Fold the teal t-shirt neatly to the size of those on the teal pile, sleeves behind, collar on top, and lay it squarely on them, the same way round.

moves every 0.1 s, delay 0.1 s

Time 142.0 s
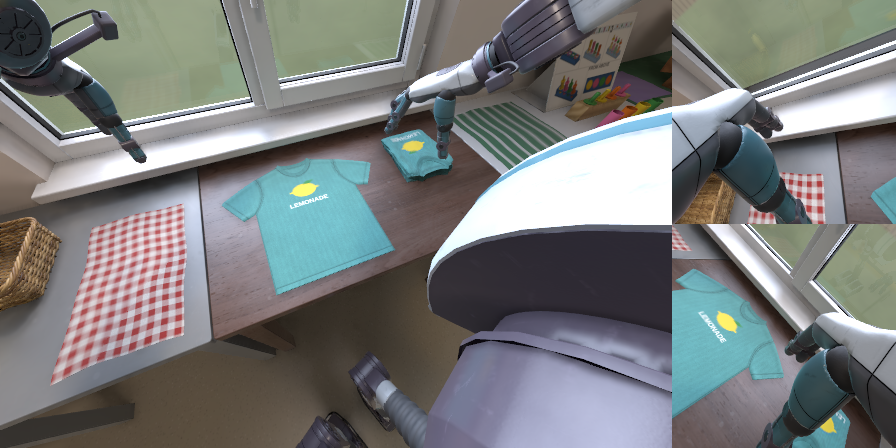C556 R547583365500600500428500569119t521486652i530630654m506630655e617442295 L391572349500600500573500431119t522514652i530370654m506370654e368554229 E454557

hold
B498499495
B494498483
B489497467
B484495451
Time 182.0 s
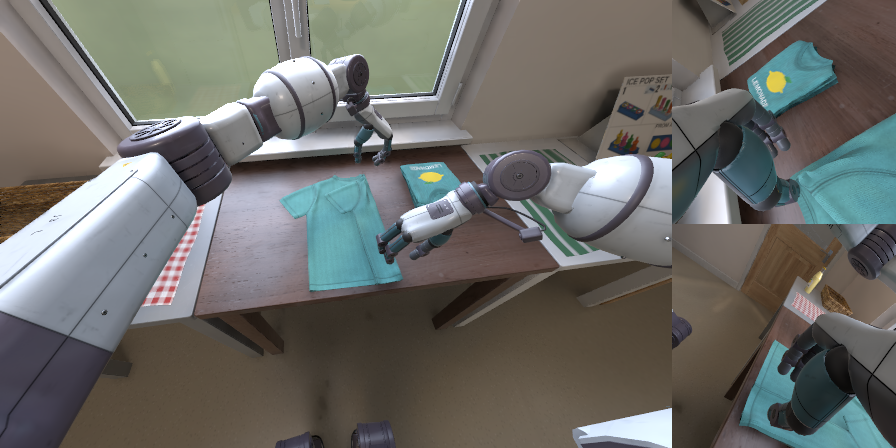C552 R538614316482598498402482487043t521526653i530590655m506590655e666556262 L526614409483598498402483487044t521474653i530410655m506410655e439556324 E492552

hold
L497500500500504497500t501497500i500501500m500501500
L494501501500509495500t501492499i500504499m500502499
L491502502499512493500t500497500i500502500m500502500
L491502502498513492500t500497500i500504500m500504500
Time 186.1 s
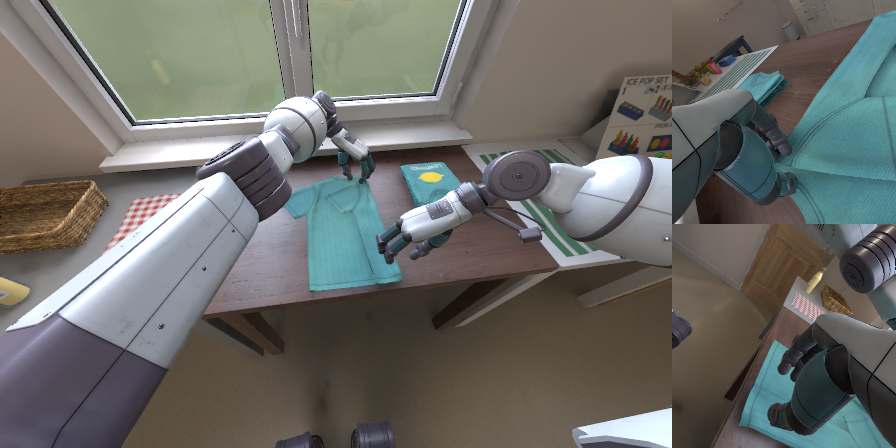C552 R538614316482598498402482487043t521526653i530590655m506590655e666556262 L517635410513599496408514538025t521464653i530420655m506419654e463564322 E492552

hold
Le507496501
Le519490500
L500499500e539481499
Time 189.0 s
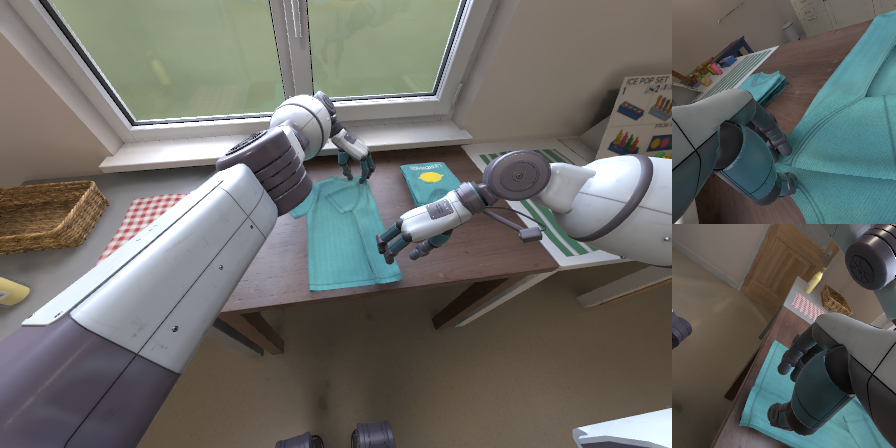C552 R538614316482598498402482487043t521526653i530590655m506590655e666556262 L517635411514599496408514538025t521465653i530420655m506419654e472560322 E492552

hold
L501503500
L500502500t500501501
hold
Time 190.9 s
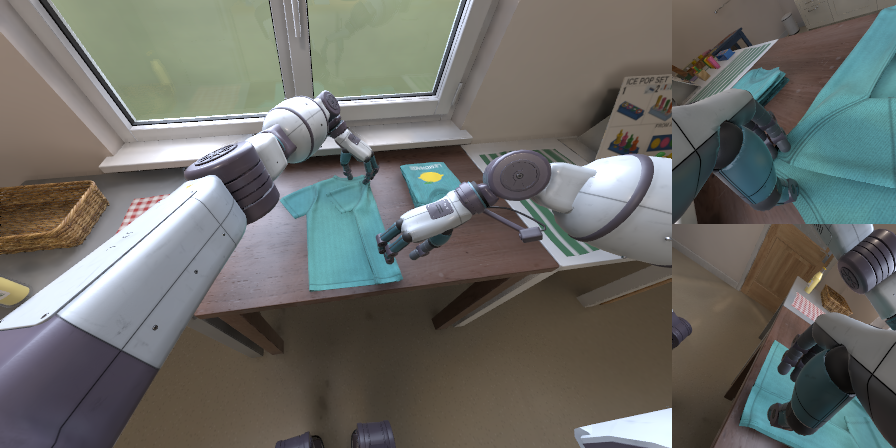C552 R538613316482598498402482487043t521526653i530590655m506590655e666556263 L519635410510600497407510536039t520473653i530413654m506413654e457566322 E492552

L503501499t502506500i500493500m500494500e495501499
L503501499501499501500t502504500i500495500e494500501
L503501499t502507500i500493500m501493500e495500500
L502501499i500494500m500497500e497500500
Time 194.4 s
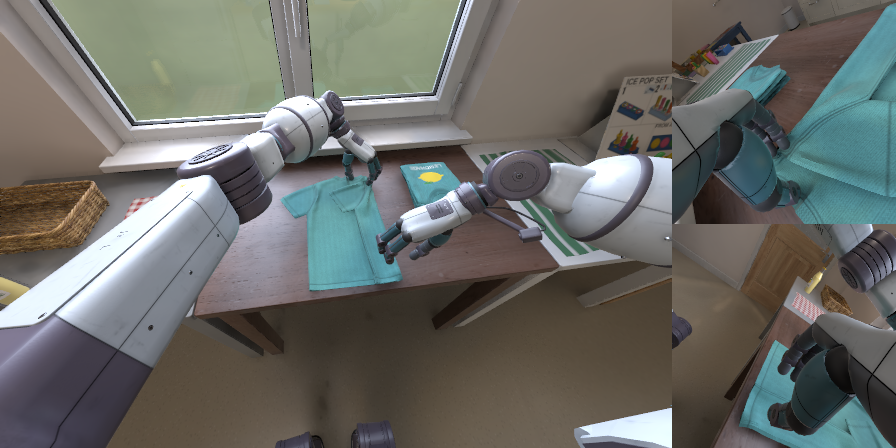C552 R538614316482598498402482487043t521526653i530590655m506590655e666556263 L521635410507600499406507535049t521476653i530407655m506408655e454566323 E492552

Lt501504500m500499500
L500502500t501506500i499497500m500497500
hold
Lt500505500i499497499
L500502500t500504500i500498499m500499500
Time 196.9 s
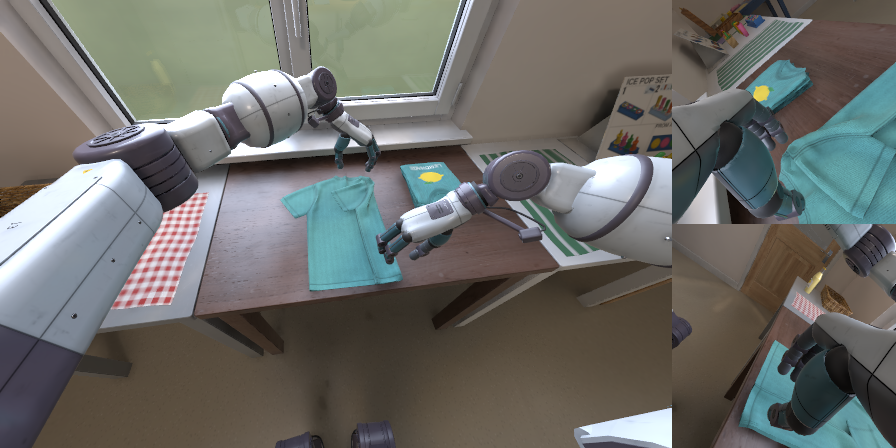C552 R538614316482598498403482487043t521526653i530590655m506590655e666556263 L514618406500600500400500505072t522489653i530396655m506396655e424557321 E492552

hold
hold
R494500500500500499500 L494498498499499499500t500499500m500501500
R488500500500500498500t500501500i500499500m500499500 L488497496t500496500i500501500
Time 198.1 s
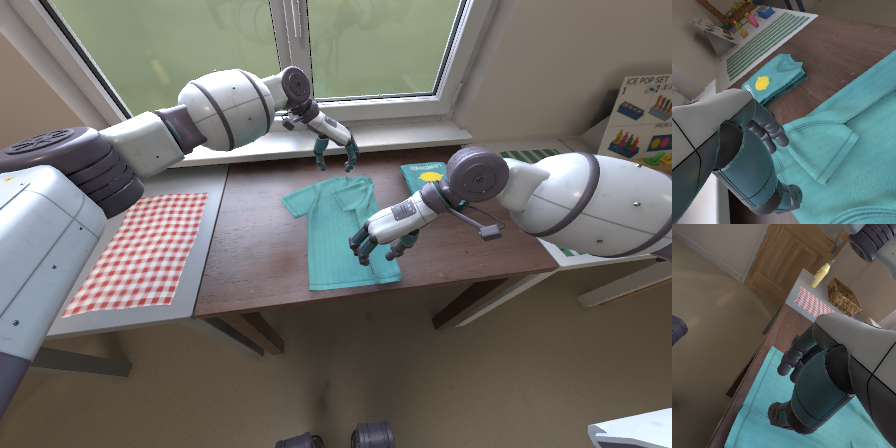C552 R523614316489599498401489487040t521528653i530588655m506588655e657567277 L497615400500600500400500496057t521480653i530404655m506403654e404555315 E492552

R475502498500500498500t500502500i500498500m500499500 L474499491500498500500t500500501i500501500m500501500
R476502498500500497500t500501500i500499500m500499500 L474499490500497500500t500499500i500504500m500504500
R476503499i500499500m500499500 L474501490t499499501
R475503499501499498500t500499500 L474503491499498500500t500496500i500505500m500504500
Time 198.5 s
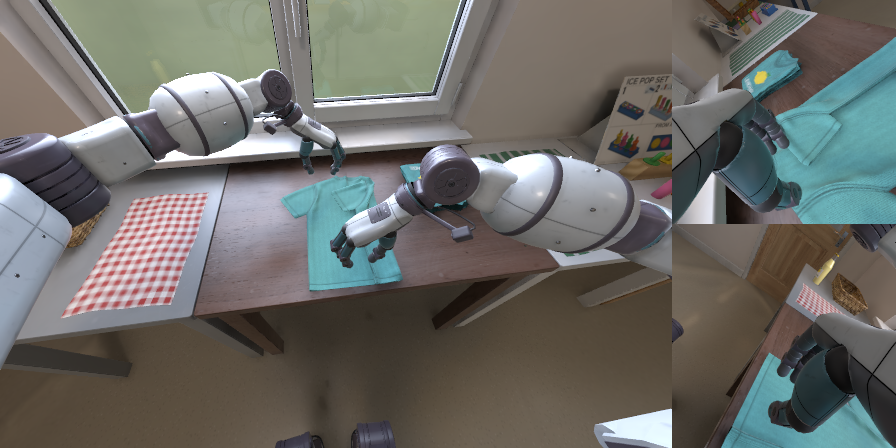C552 R513615315493600499401493486037t521530653i530586655m506587654e649574286 L486615396500600500400500492051t522477653i530407654m506405654e393555310 E492552

R476506498501499498500t499500500m500499500 L474505492499498500500t500496500m500504500e479500487
R477508498501500498500t500499500 L475507491500498500500t500496500i500504500m500504500
R479510498500500498500t500501500 L476509491500498500500t500500499i500500501m500501500
R479510498500500498500e480510516 L478511491t500493499i500504500m500501500
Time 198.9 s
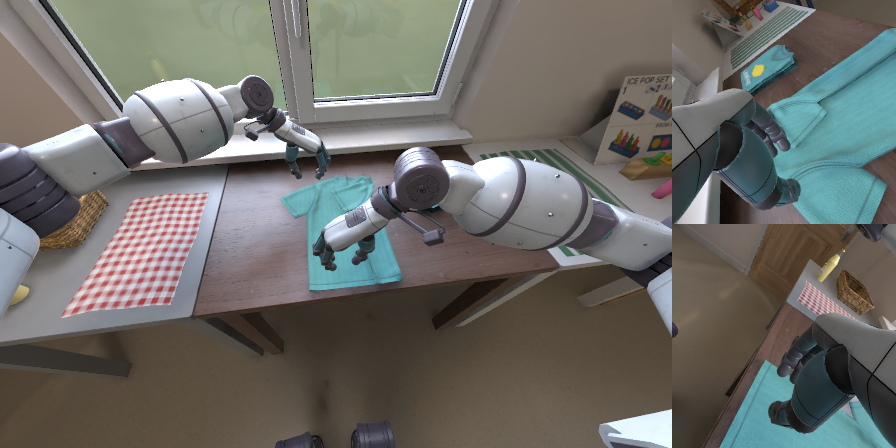C552 R503618314496600499401496486037t521529653i530586655m506586654e640580294 L476617392500600500401500489041t522473653i530412654m506410654e384555304 E492552

R481512498500500498500 L478512493500499500500t500499500i500501500
R482512499501500498500t500501500m500499500 L480512493500499500500t500498501i500503500m500504501
R484512498 L482512493t500497500i500505499m500502500
R485510499501500499500 L484512494499499500500t499500500i500501500m500501500
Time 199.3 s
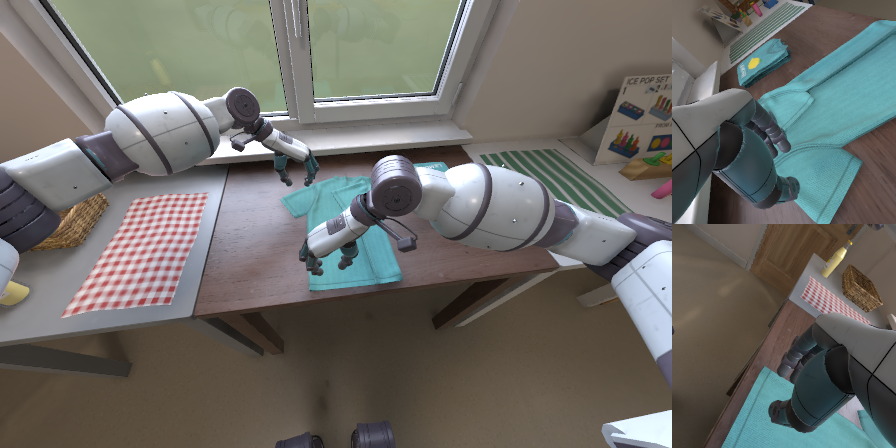C552 R495623313499600500401499486035t521530653i530586655m506586654e632584300 L468622389501600500401501488037t522470653i530414655m506412655e378558299 E492552

R487510499 L486511495t500499500m500502500e491501492
R489508499500500499500 L488509496500499500500
R494505499 L492505497
Lm500501500
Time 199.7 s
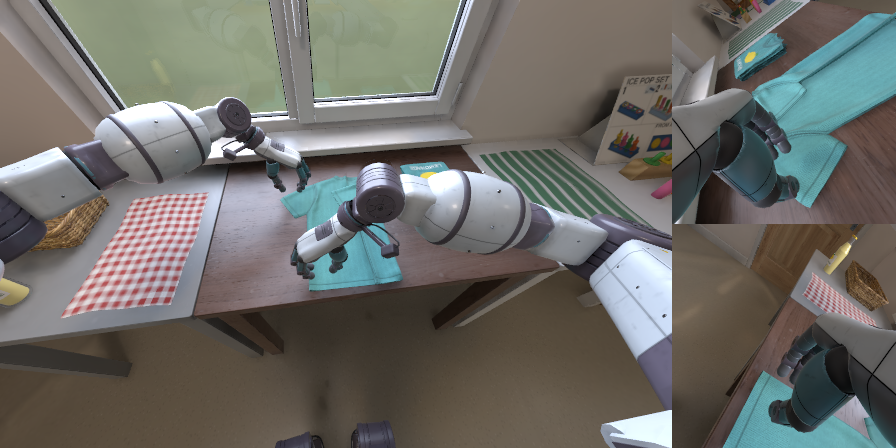C552 R490626313501600500401501486035t521531653i530586655m506585654e626588303 L462626387501600500401501486034t521469653i530415655m506414655e374559295 E492552

hold
hold
hold
hold
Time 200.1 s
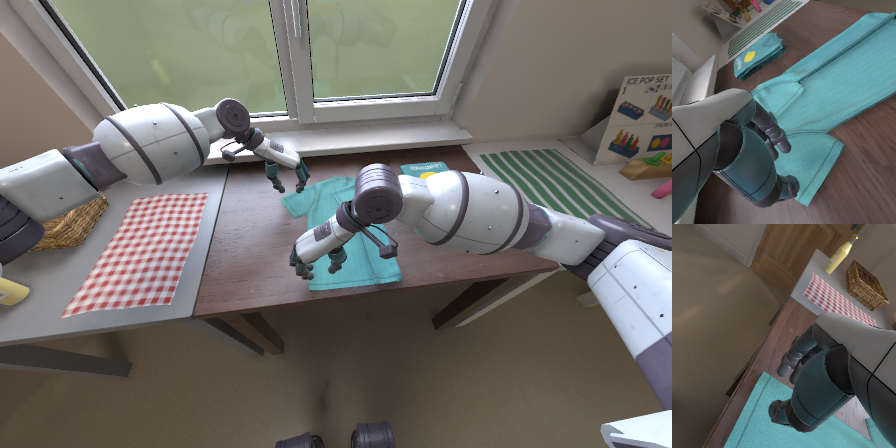C552 R490627313501600500401501486035t521531653i530586655m506585654e626589303 L462626386501600500401501486034t522469653i530415655m506415655e373560295 E492552

hold
R501500501
hold
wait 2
R499505499 L500505500
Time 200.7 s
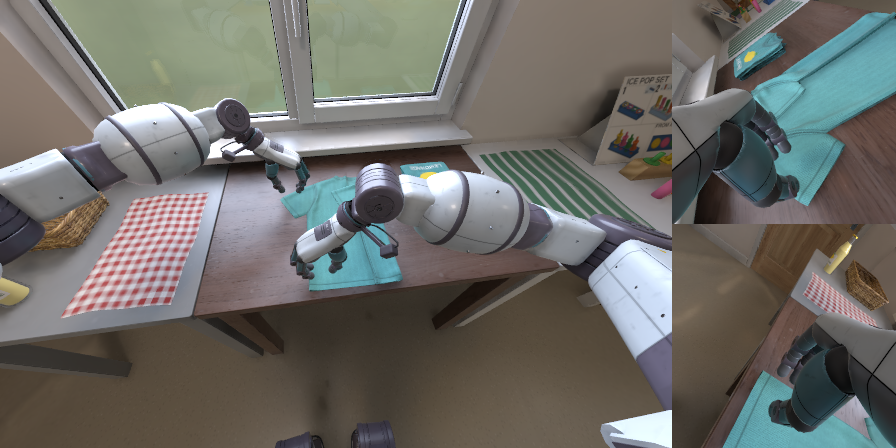C552 R490627313501600500401501486035t521531653i530586655m506585654e626589303 L462626386501600500401501486034t522469653i530415655m506415655e373560295 E492552

R499510499 L499510499
R498514499500501500500 L499514498
R498515499 L498515497500500499500
R498514498 L499515497
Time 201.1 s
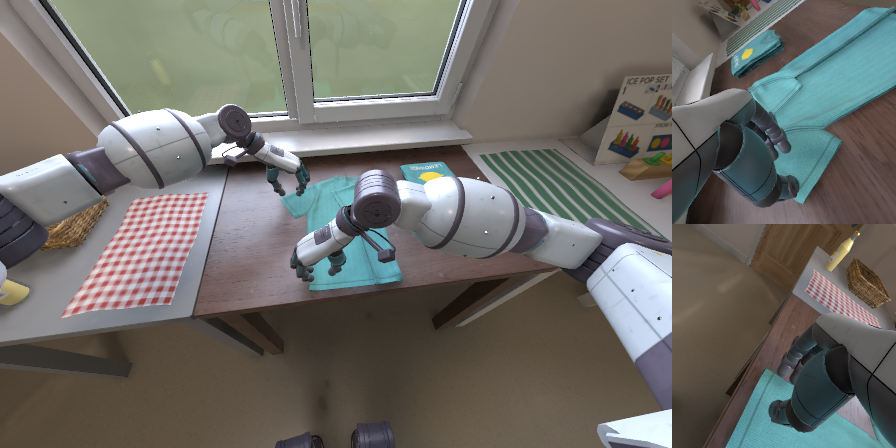C552 R490631313501600500401501487035t521531653i530586655m506585654e626590302 L461630386501600500401501486034t522469653i530415655m506415655e373561295 E492552

R498512499500500501500 L499512498
R499507500 L500506499501500500500
hold
Ri500499500
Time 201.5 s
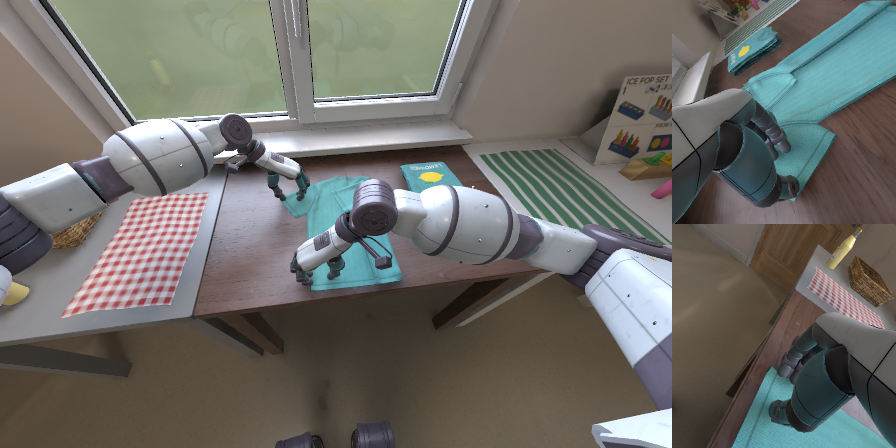C552 R489635312500600500401500487035t521531653i530586655m506585654e626593300 L461634385501600500401501486034t522469653i530415655m506415655e373564293 E492552

hold
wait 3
R500501500i500501500 L500501500
R500502500 L500503500
R500503500 L500504500
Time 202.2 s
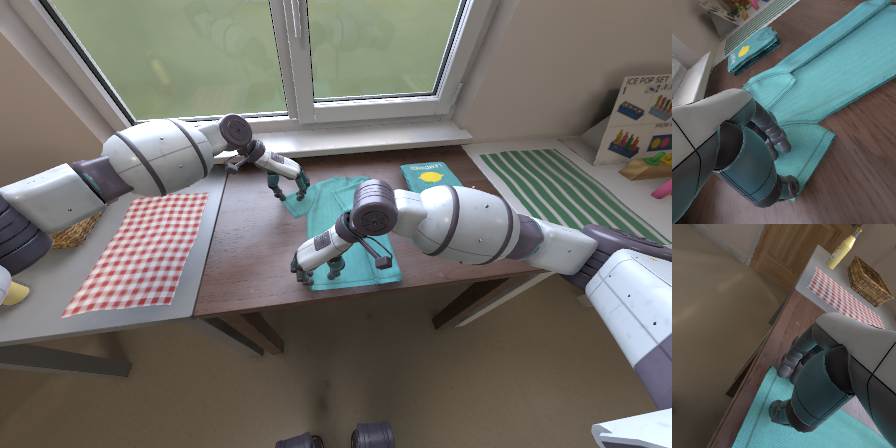C552 R489635312500600500401500487034t521531653i530585655m506585654e626593300 L461634385501600500401501486034t522469653i530415655m506415655e373564293 E492552

R500503500 L500504500
R500503500 L500503500
R500503500 L500503500
R500503500 L500504500
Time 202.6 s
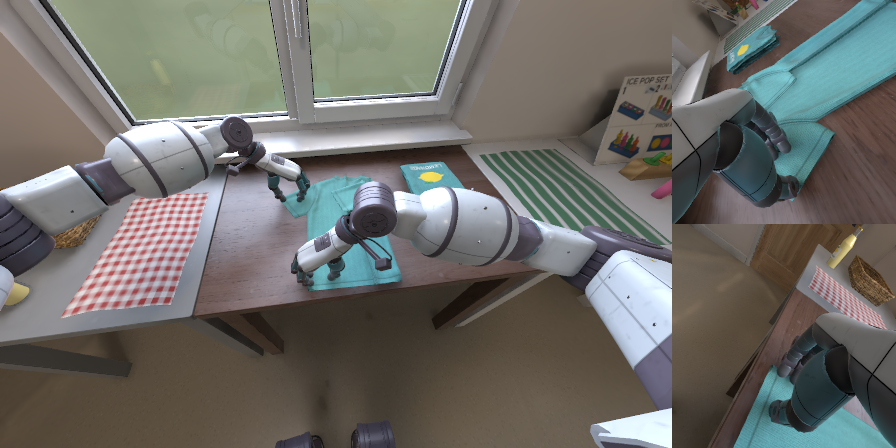C552 R489636312500600500401500487034t521531653i530585655m506585654e626593300 L461636385501600500401501486034t522469653i530415655m506415655e373565293 E492552

R500503500
Lt500501500
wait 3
Rt501501500
hold
hold
Rt501503500i500498500m500498500 Lt500498500i500503500m500503500
Rt501507499i500496499 Lt500494499i500504499m500502499
Rt502517496i500490497m500495498 Lt501485497i500510498m500505499
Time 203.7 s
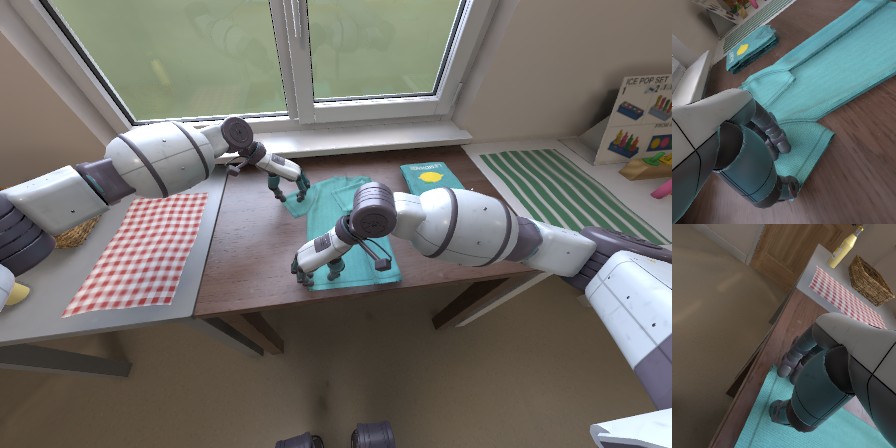C552 R489636312500600500401500487033t521531653i530584654m506584654e626593300 L461636385501600500401501486032t521469653i530416655m506416655e373565294 E492552

Rt502523493i500486496m500493497 Lt502479495i500513497m500506498
R500503501t502523493i500486496m500492498 Lt503477493i500514496m500508498
Rt502516495i500490498m500494499 Li500510497m500507498
R500501500t501508498m500496500 L500502500t500494498
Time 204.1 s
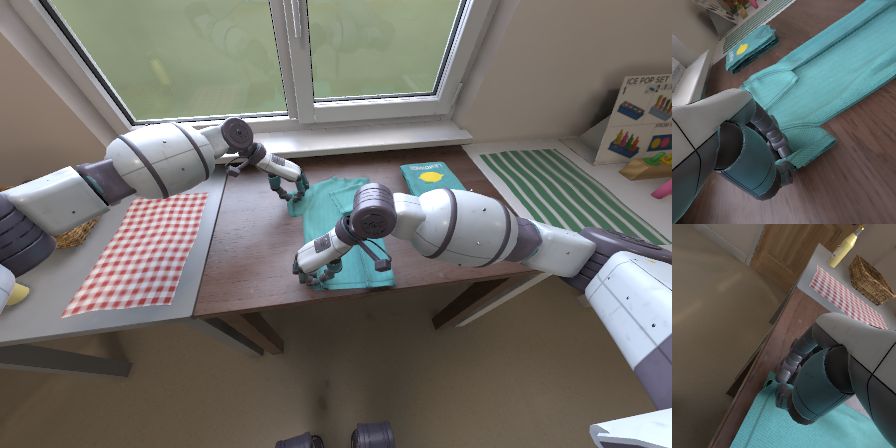C552 R489637312500600500401500487001t523552648i530572651m506576652e626593300 L461637385501600500401501487002t523449648i530428652m506424652e373565293 E492552

R500502500t500505499i500494499 Lt500500501i500502500m500501501
Rt500501501i500496500m500499501 L500503500t499503502i500500501m500499502
Rt499497502i500499501 Lt499505502i500499501
R500503500t499495503i500500501m500501502 Lt499505502i500498501
Rt499495502m500500501 Lt499506502
Rt500496502i500502501 Li500497501
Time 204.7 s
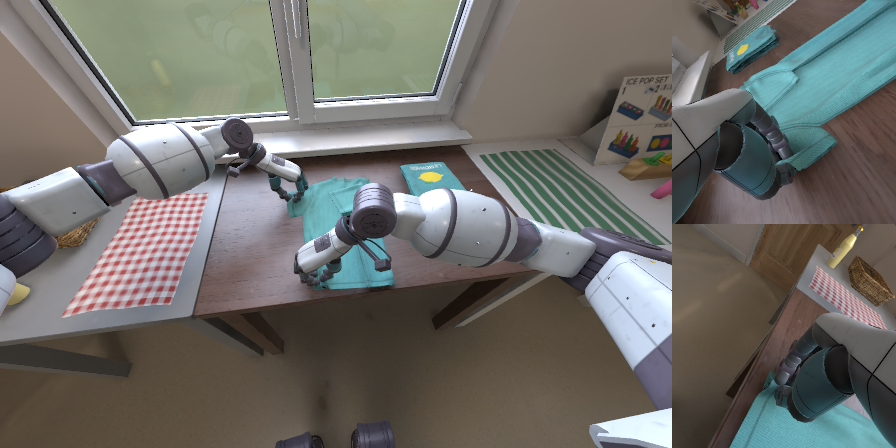C552 R489637313499600500401499487002t522550651i530571653m506573653e626594300 L461637385502600501401502486005t522452651i530429653m506426653e374566294 E492552

Rt500494501i500503501m500502501 Lt500506502i500497502m500498501
R501503500t500491502i500506501m500504501 Lt500507502i500495502m500497501
Rt500490502 Lt500508502m500496501
Rt500490502i500506501m500504501 L499505501t500508502i500495501m500497501
R500503501t500491502i500505502m500504502 Lt500507502i500495501m500497501
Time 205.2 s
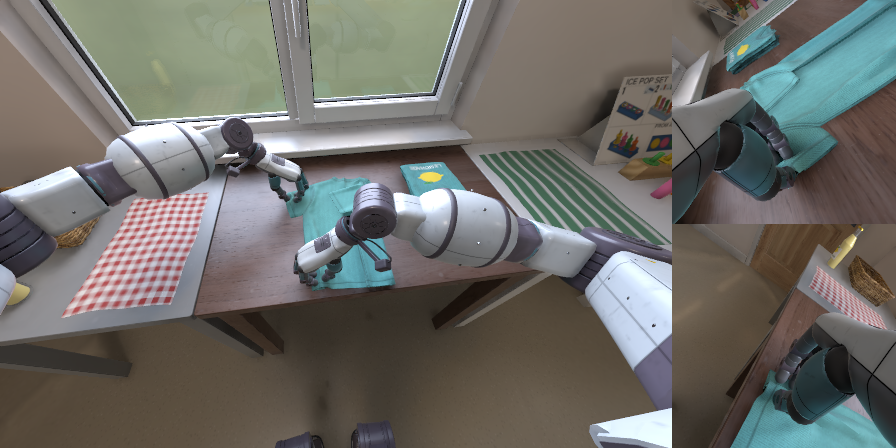C552 R489637312500600500401500487010t522544652i530575653m506576653e626594300 L461636385502600501401502486012t522457652i530426654m506424654e373566294 E492552

Rt500496501i500501501m500500501 L499504500t500503501i500499501m500501501
Rt500503500i500499500 Lt500498500i500502500m500501500
Rt501513497i500493498m500497499 Lt501491498i500507498m500503499
R500503501t502520494i500489496m500495498 Lt501486496i500509497m500504498
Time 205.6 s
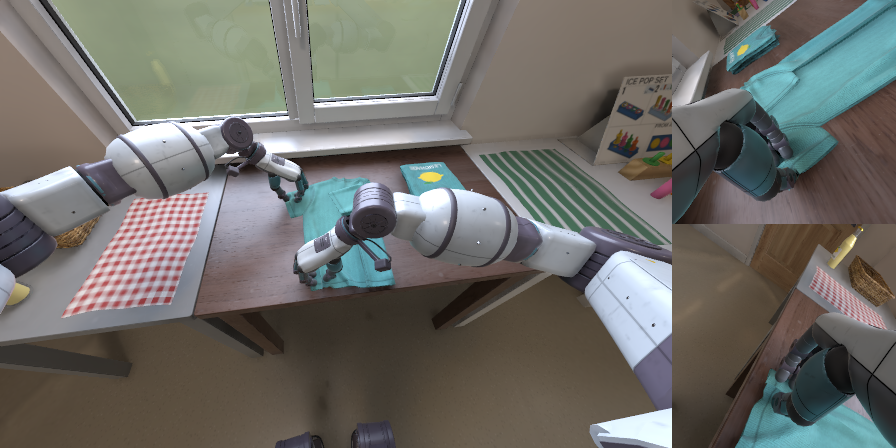C552 R489637312500600500401500487013t522542652i530576654m506576654e626594300 L461636385501600501401502486013t521458653i530425654m506424654e373566294 E492552

Rt502523492i499486495m500493497 L500504501t502482494i499511496m500506498
Rt502518493i499488496m500494498 Lt502480492i499513495m500507497
R501502500t502518493m500495499 Lt502481492
Rt502518492i500486495m500496499 Li500514495m500504499
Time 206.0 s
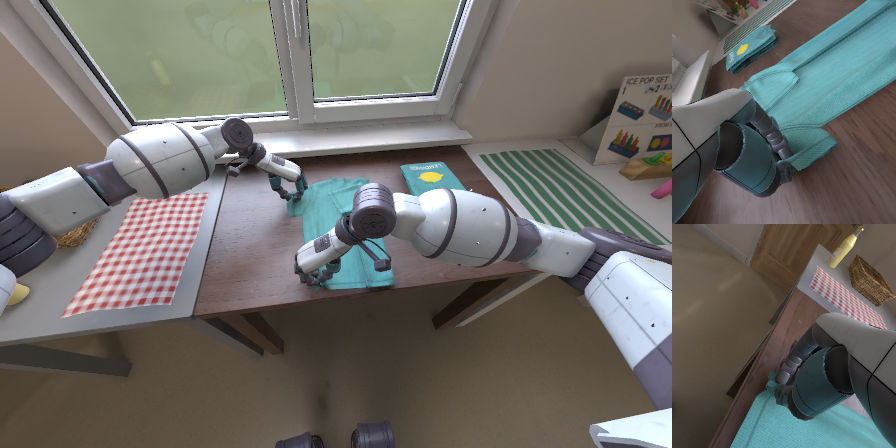C552 R489637312500600500401500487000t522552650i529571653m506569651e626594300 L461636385501600500401501486000t522449650i529430653m506431651e374566294 E492552

R500503501t502519492i500485495m500496499 L500503500t503481492
Rt502519492 L500504500i500515495
Lt503480492m500503499
Rt503520492i499484494m500497499 Li499515494
Rm500496499 Lt503479492i499516494
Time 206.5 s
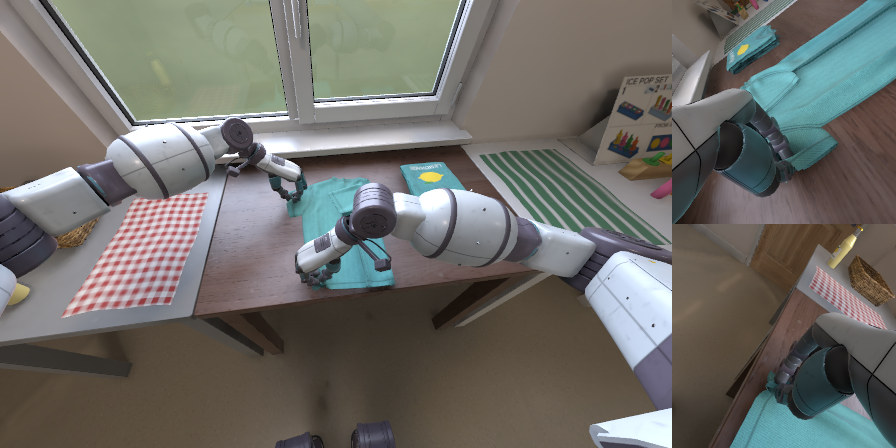C552 R489637312499600500401499487000t522553651i529571653m506567652e626594300 L461636385502600500401502486000t521449651i529430653m506432651e374566294 E492552

Rt503521491 Lm500503499
Ri500483494
R500503501 L500504501t503478491i500517494m501504499
hold
Ri500483493m501496498
Rt503522490 L500504500t503477490i499518493m500504498
hold
Rt503522491
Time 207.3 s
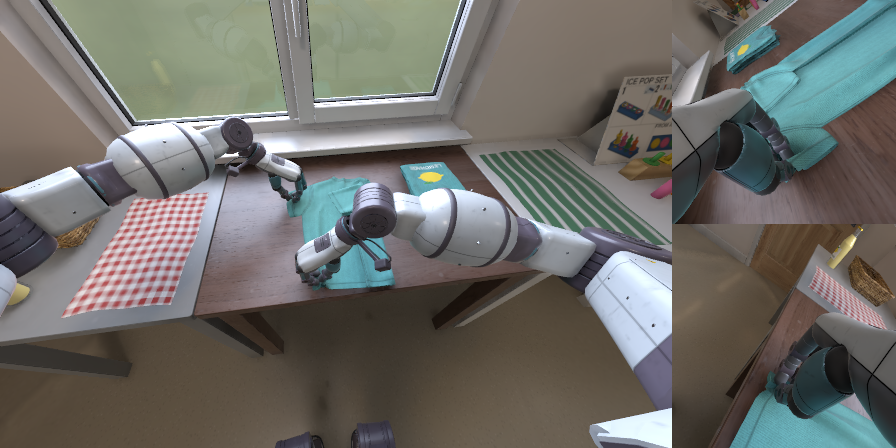C552 R489637313499600500401499487000t522553651i530570654m506566652e626594300 L461636385502600500401502486000t521449651i530431654m506433652e374566294 E492552

Lm500504498
hold
R501502500 L500503500
R501501500 L500500500
R500500500 L500497501
R500498500501500499500 L501494501
R500496500 L502491501
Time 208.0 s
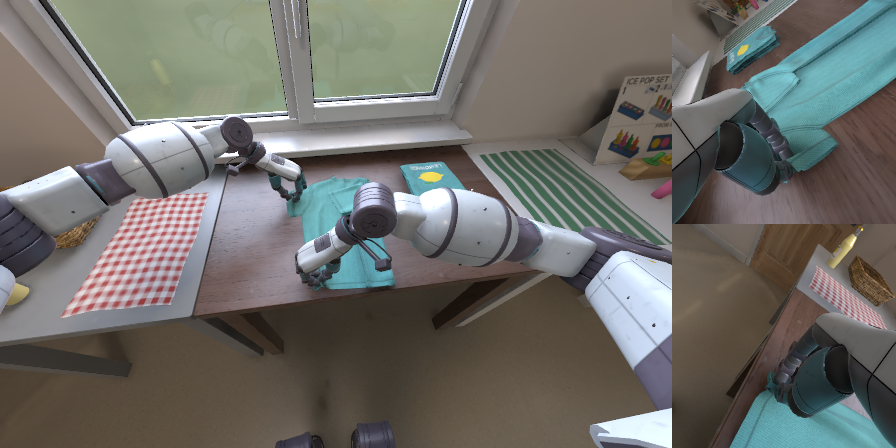C552 R489636312500600500401500487000t522553651i530570654m506566652e626593300 L461635385501600500401501486000t521449651i529431654m506433652e373566293 E492552

R501495500 L502490500
R501495500 L503490500
R501495500 L504490500
R500495500 L504489501500500501500
